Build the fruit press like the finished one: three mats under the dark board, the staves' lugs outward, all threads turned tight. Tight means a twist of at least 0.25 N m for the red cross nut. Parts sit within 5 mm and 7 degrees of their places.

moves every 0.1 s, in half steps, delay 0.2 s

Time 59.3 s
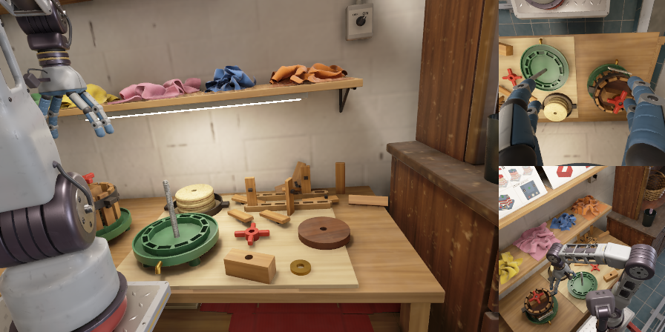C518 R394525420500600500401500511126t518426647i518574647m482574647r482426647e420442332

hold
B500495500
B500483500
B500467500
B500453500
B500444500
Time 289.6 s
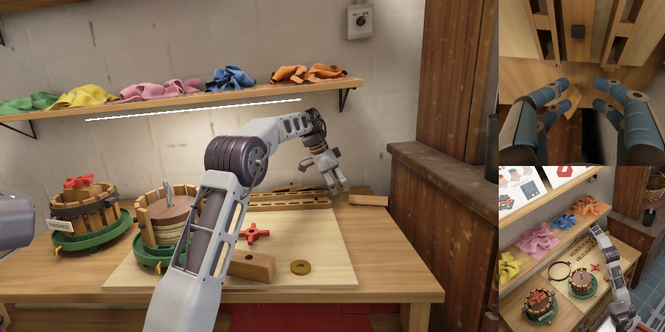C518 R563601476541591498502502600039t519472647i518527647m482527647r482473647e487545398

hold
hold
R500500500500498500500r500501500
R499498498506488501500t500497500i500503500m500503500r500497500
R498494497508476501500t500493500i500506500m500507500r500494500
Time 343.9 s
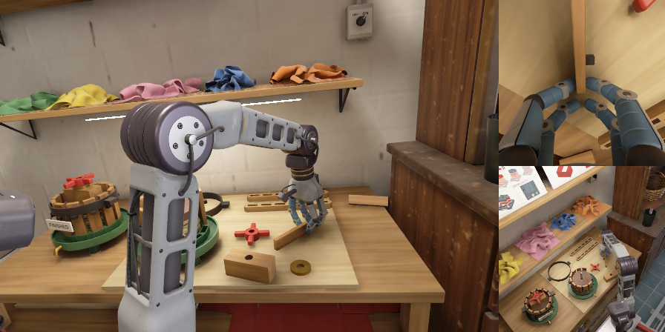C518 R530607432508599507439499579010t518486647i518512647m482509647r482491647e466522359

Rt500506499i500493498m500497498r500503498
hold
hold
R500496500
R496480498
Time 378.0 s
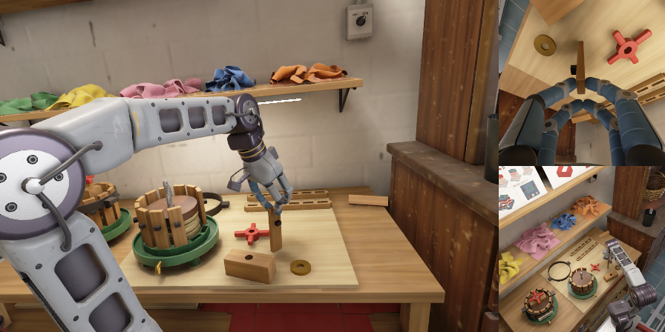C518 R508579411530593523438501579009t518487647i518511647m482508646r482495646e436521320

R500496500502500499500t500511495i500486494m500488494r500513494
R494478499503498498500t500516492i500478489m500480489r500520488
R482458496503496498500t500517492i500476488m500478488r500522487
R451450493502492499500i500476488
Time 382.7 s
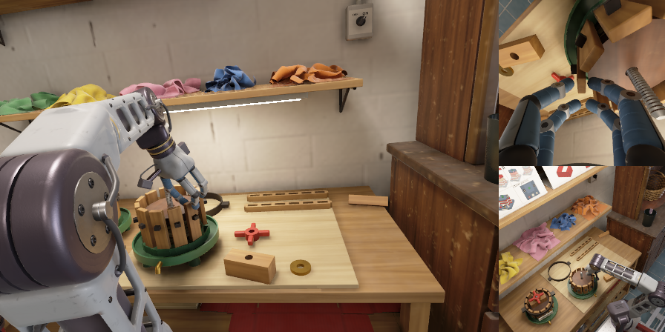C518 R457572415523592532420499560023t518480647i518518647m482516646r482486647e453525302

hold
R500494500t500501500
R500482500r500499500
R500474500
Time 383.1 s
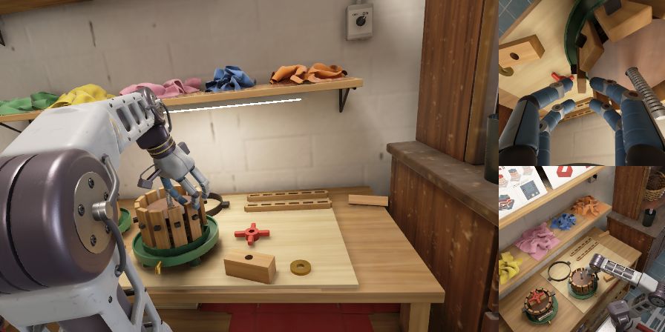C518 R457571415523592532420499560023t518480647i518519647m482519647r482481647e453525302

R500470500
R500478500
R500488500
hold
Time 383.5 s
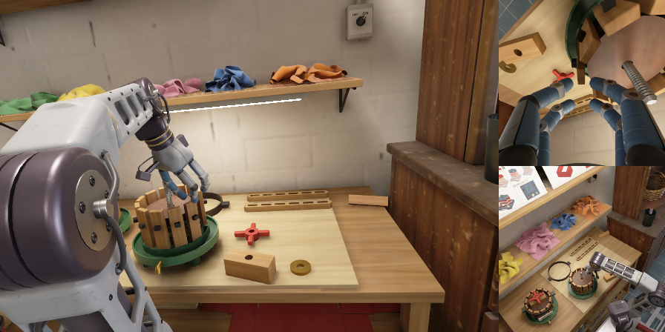C518 R457566415523592532420499560023t518481647i518519647m482519647r482481647e453525303

hold
hold
hold
R523506510t500497500i500504500m500504500r500496500
R550514522500502500500t500493500i500507500m500508500r500493500
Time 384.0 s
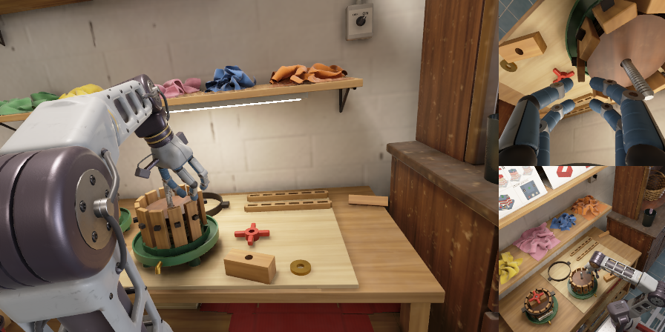C518 R457566415523592532420499560023t518481647i518519647m482519647r482481647e453525303

R579522533500504500500t500490500i500510500m500510500r500490500
R592528540500506500500t500489500i500511500m500511500r500489500
R600530541500510497500t500489500i500512500m500512500r500488500
R602530542502514496500t500492500
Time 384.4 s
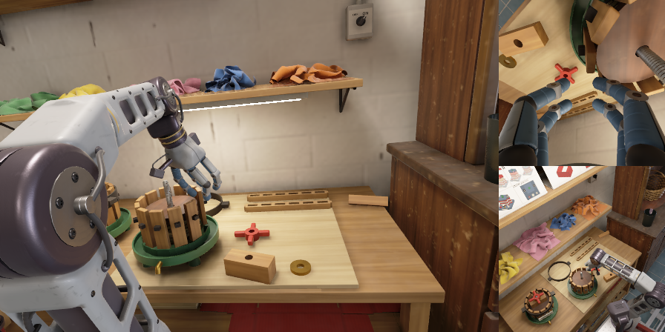C518 R468569420523592532421499561038t518473647i518526647m482527647r482473647e445523309

R602530542503520495500
R600532544503524495500
R600532544503530495500
R599532542505536494500
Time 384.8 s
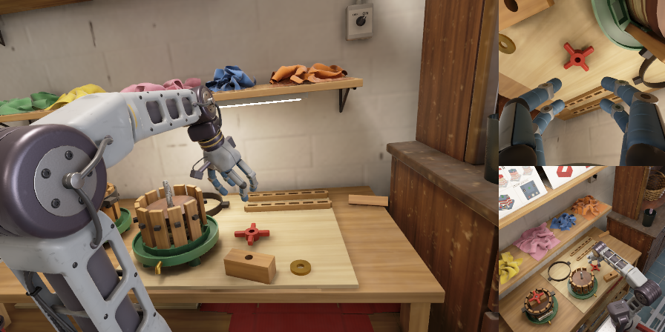C518 R489575428528591530428499570057t518463647i518536647m482536647r482464647e443520322

R599530542507540489500
R600528541509542488500
R602528542509542488500
R602528542507542487500
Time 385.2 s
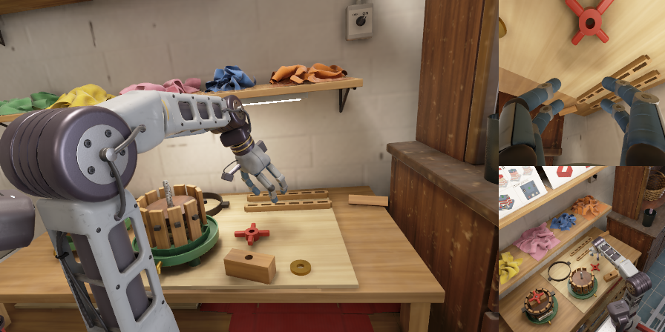C518 R509581437539589525447500585058t518463647i518537647m482537647r482463647e448519338

R602528542506542488500
R600526541506540488500
R603524541505538486500
R602522542503536485500
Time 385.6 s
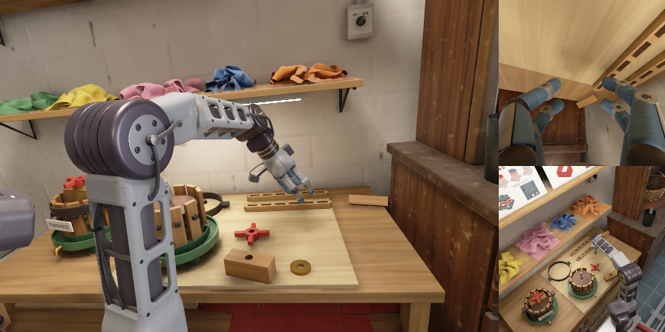C518 R531586445551585515474498597058t518463647i518537647m482537647r482463647e457520355

R601524545502536486500
R601522545502536486500
R600524547500536487500
R598524551499534488500
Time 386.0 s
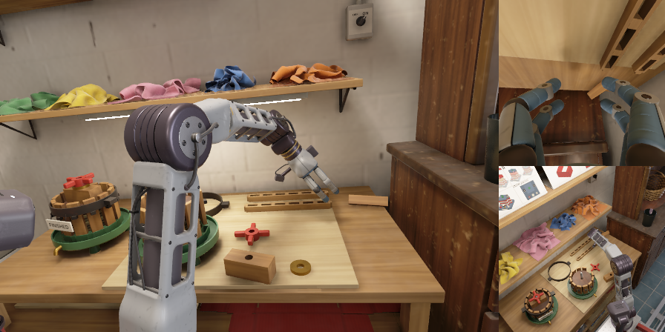C518 R552591453561579502500498600058t518463647i518537647m482537647r482463647e469527374

R596528552495534491500
R595530550494534489500
R576532542495528491500
R552530531497520492500
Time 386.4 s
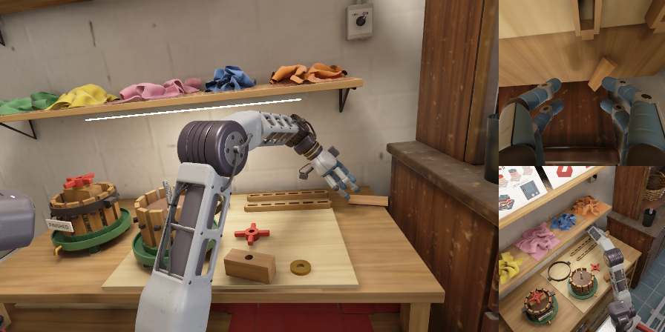C518 R572595463564575485524499597058t518463647i518537647m482537647r482463647e484542396

R525516516
R509508505498502497500
R502498499499500498500
hold
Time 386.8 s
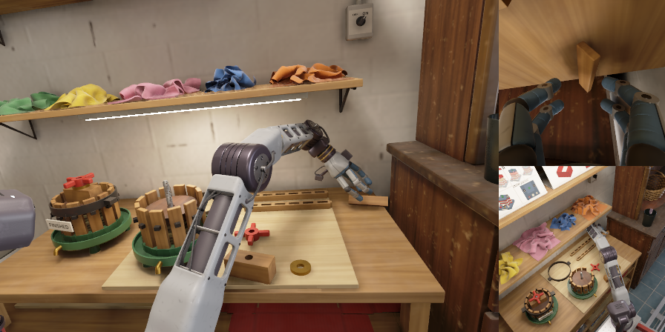C518 R581600468565572475536500593058t518463647i518537647m482537647r482463647e490552404

hold
R509512495500502500500
R517522489501504502500
R521530488
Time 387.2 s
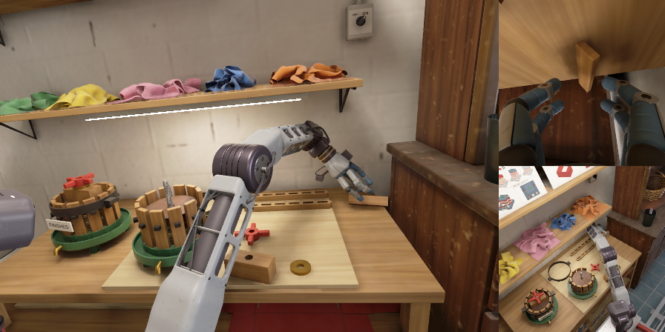C518 R581600468565572475536500593058t518463647i518537647m482537647r482463647e491552404

R518524491
R512518496
hold
hold
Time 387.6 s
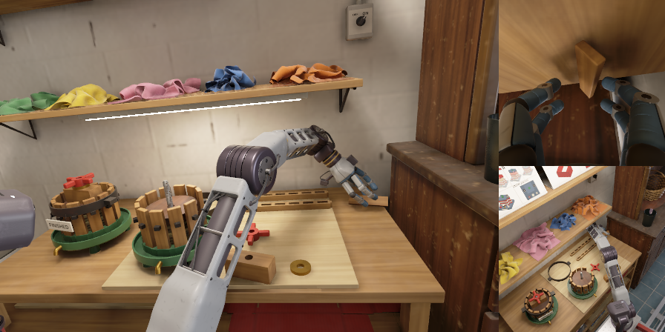C518 R585605466564572474538500593058t518463647i518537647m482537647r482463647e493553404

hold
Rt500504500i500496500m500497500r500504500
Rt500505500i500495500m500495500r500505500
Rt500505500i500495500r500505500
Rt500505500i500495500m500495500r500505500
Rt500505500i500495500m500495500r500505500
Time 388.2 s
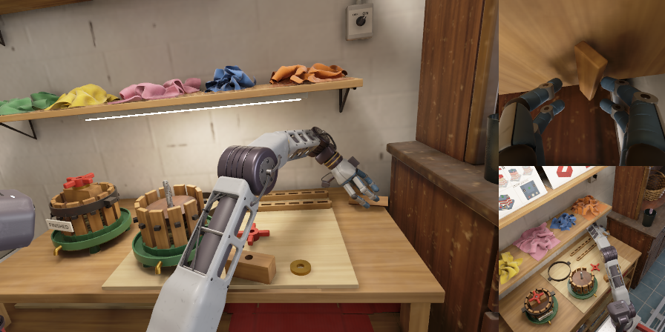C518 R586606466564572474538500593051t518467647i518533647m482534647r482467647e493553404

Rt500505500i500495500m500495500r500505500
Rt500505500i500495500m500495500r500505500
Rt500505500i500495500m500495500r500505500
Rt500505500i500495500m500495500r500505500
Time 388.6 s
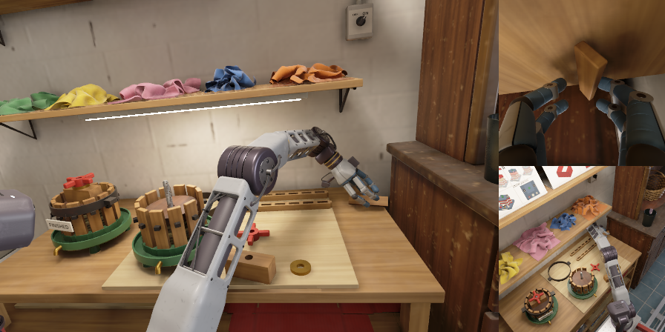C518 R586606466564572474538500593039t518473647i518528647m482529647r482472647e493553404

Rt500505500i500495500m500495500r500505500
Rt500505500i500495500m500495500r500505500
Rt500505500i500495500m500495500r500505500
Rt500505500i500495500m500495500r500505500
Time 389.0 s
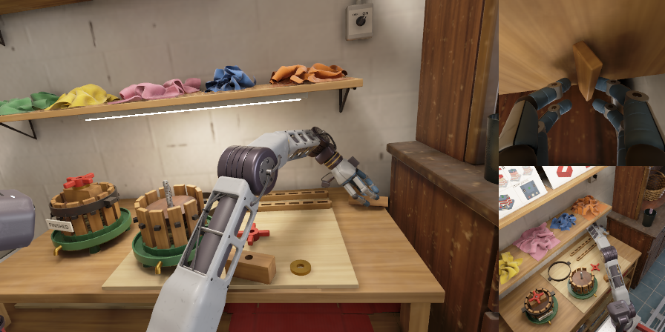C518 R586606466564572474538500593028t518479647i518522647m482523647r482478647e493553404

Rt500505500i500495500m500495500r500505500
Rt500505500i500495500m500495500r500505500
Rt500505500i500495500m500495500r500505500
Rt500505500i500495500m500495500r500505500
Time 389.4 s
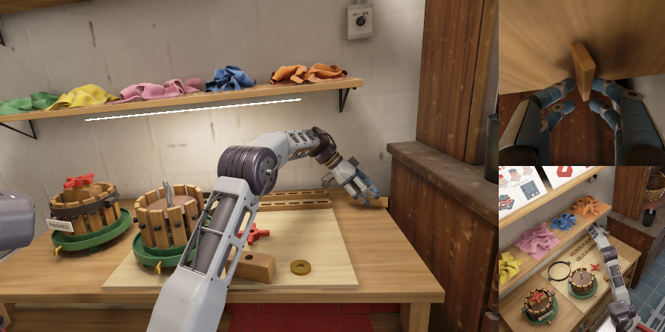C518 R586606466564572474538500593016t518485647i518517647m482517647r482483647e493553404

Rt500505500i500494500m500495500r500505500
Rt500500499i500499500m500495500r500505500
Rt500499499m500495500r500505500
Ri500500499m500495500r500506500
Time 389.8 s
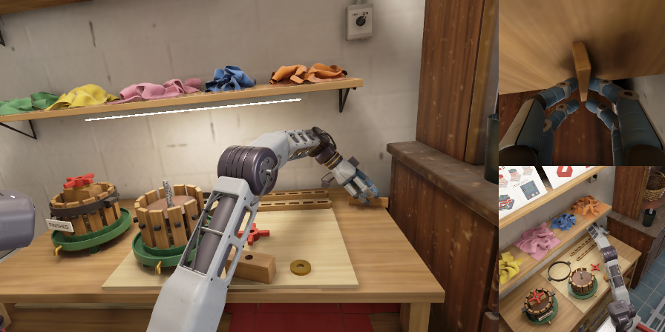C518 R586606466564572474538500593009t518489647i518514648m482512647r482489647e493553404

Rm500495500
Rt500507497i500488495m500491495r500509495
Rt500514494i500478490m500483490r500517490
Rt500519491i500472486m500476485r500524485
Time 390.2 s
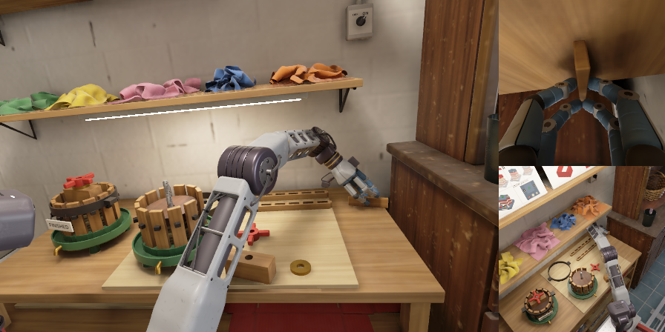C518 R586606466564572474538500593011t518487646i518514647m482507647r482494647e493553404

Rr500523486
Ri500475487m500478487
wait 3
R491486505
R479470509
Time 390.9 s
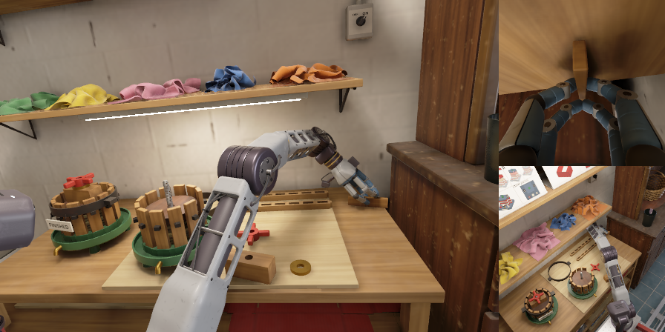C518 R586606466564572474538500593006t518489646i518511646m482505645r482495645e493553404

R467458510
R461458502
R445460482
R427468458500500497500
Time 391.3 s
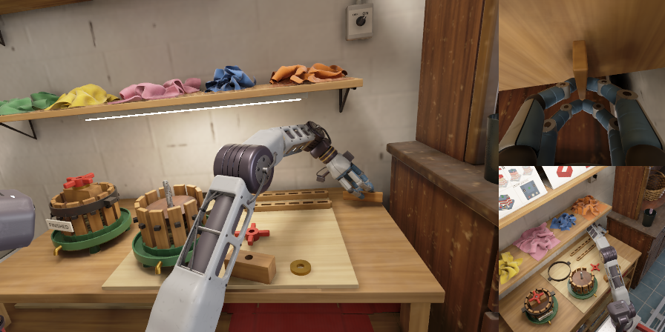C518 R580599467564572474538500593006t518489646i518511646m482505645r482495645e490551404

R415478440
R415490430
R418496424
R420498423
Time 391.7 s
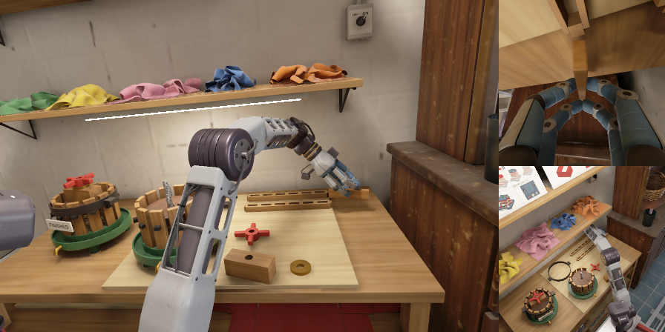C518 R564594456566571474537499593006t518489646i518511646m482505645r482495645e478537391

R418498422500500500500
R418498424
R420496423
R418498424
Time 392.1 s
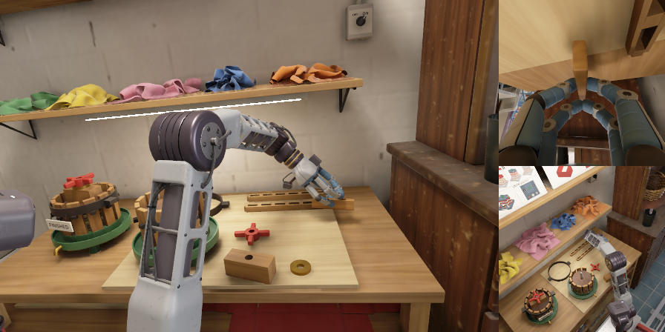C518 R548594440566571475537498593006t518489646i518511646m482505645r482495645e466526374

R418498422500500500500
R417500423
R420500423
R422506426
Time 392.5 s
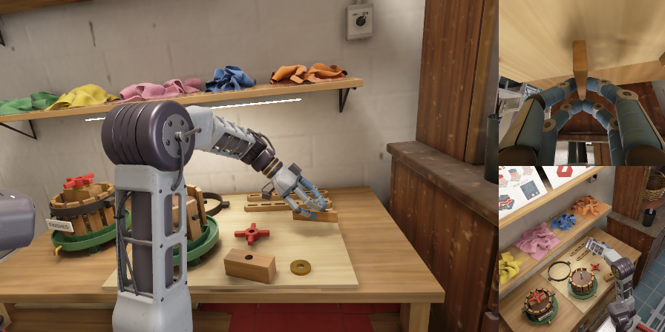C518 R531594424567570476536498593006t518489646i518511646m482505645r482495645e456520357

R439514441500500500500
R458520459
R480516480
R492506493498502501500
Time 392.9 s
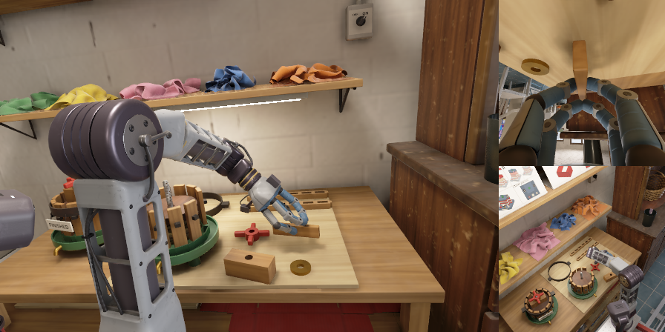C518 R518597412567570476536498593006t518489646i518511646m482505645r482495645e450519344

hold
hold
R498514501
R496528501
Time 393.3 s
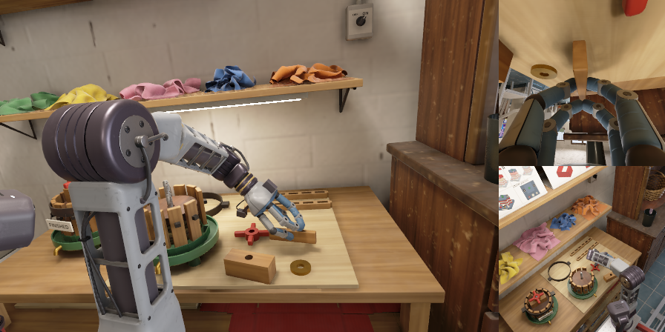C518 R517597411567570475536498593006t518489646i518511646m482505645r482495645e450519343

R496534501
R498528501
R500516500
hold
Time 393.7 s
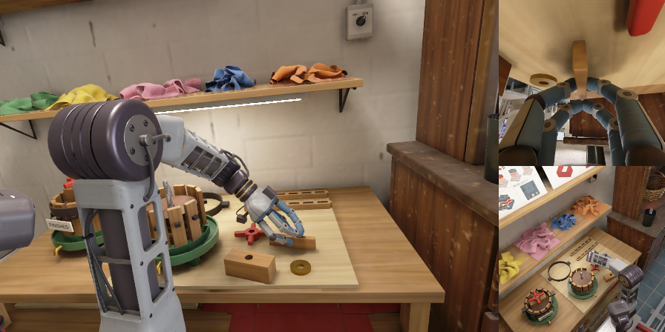C518 R517603411567570475536499593006t518489646i518511646m482505645r482495645e451519346

R500502500
hold
Rt500514494i500481492m500483491r500517491
Rt500505498i500493497m500494497r500506497
Rt500499500i500501500m500501500r500499500
hold
Rt500499500
Rt500499500i500500499m500500499r500500499
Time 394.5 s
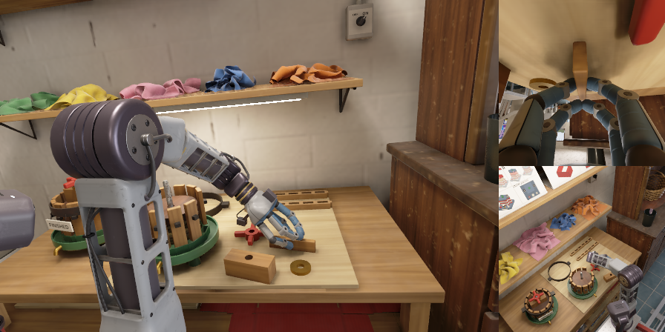C518 R517604411567570475536498593010t518487646i518513647m482507646r482493646e451519346

Rt500497500i500502500m500502500r500498500
Rt500493500i500507500m500509500r500491500
Rt500491500i500509500m500512501r500487501
Rt500494500i500506500
Rt500499500m500507501
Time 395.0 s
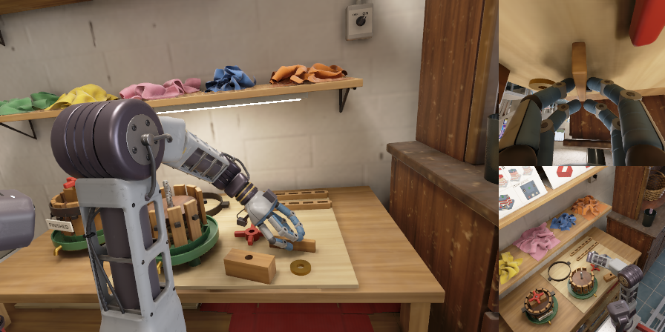C518 R517604411567570475536498593022t518481646i518518646m482514646r482487646e451519346

Rt500501500
R500496500
R500476500r500499500
R500456500506504501500
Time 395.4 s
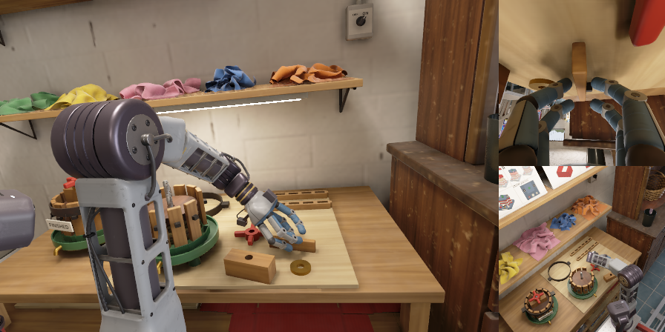C518 R517604411567570475536499593026t518479646i518521646m482520647r482480646e451519346

R503456498521518504500
R508468497536534510500
R511480494547546514500
R512486493551554516500
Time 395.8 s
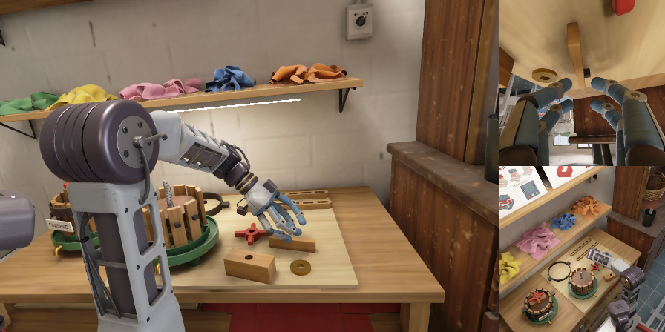C518 R517596411561575477547488587026t518479646i518521646m482521647r482479647e450519342

R512490493550558519500
R513492495547560521500
R515494493543562522500
R516496495538566523500
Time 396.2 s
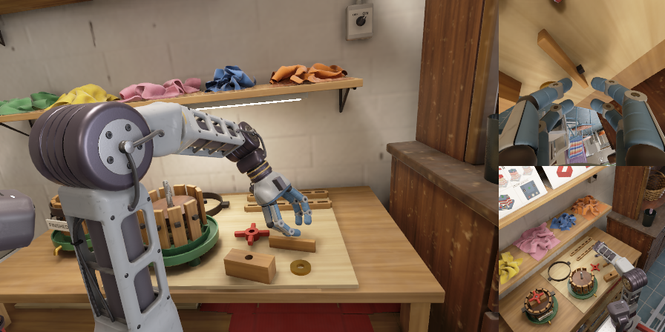C518 R519594410543589485579471554026t518479646i518521646m482521647r482479647e449519339

R518496494532568525500
R518496494528568526500
R518496494525568529500
R518498494522570528500
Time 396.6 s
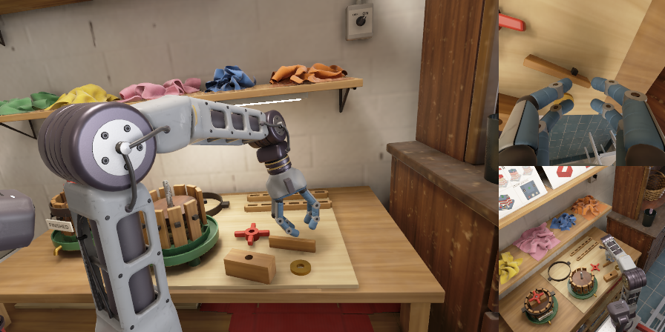C518 R522594409521598493598479505026t518479646i518521646m482521647r482479647e451519341

R519498492516570530500
R519500492513572533500
R518502494509572534500
R518504494504570535500
